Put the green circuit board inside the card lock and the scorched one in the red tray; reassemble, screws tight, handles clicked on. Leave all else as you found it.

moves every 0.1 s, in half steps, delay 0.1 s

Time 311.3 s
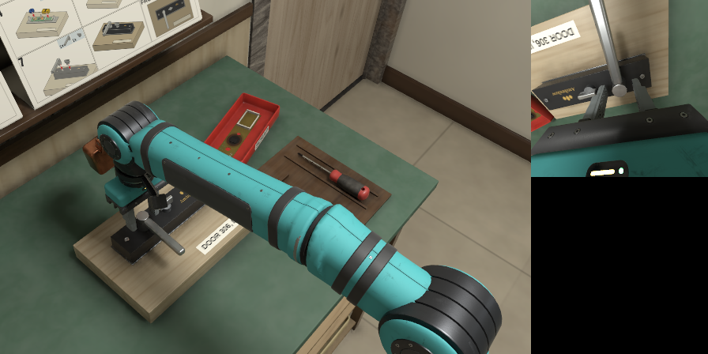C549 R460721411500600499433500426044

R547410465500500500540
R557416458500500500540
R557424458500500500526
R548442463
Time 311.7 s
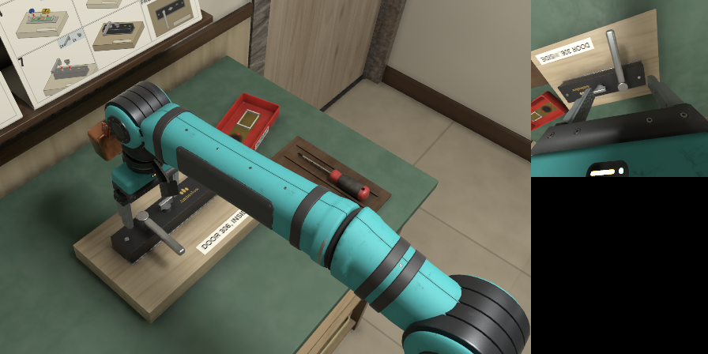C549 R467706406500600500433500426104

R534458473
R520478485
R510490493
hold
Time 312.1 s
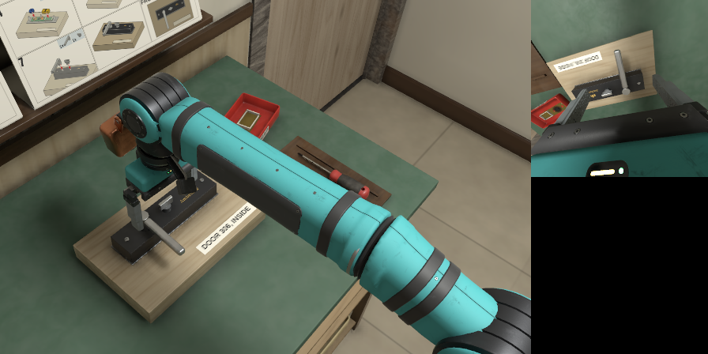C549 R473698401499600500433500426110

hold
hold
hold
hold
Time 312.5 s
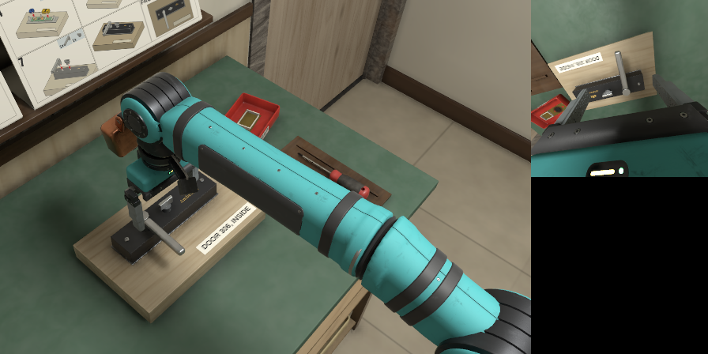C549 R474698400500600500433500426110

hold
hold
hold
hold
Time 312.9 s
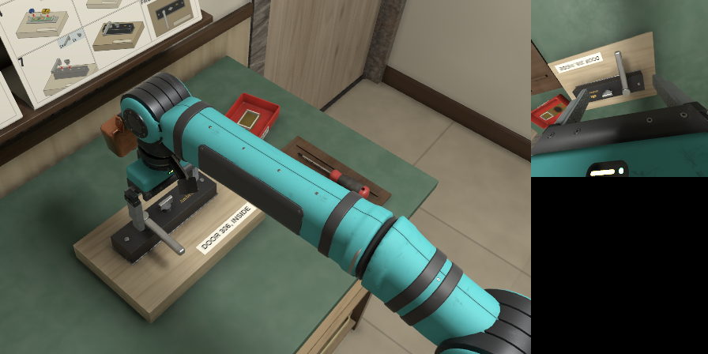C549 R474698400500600500433500426110

done
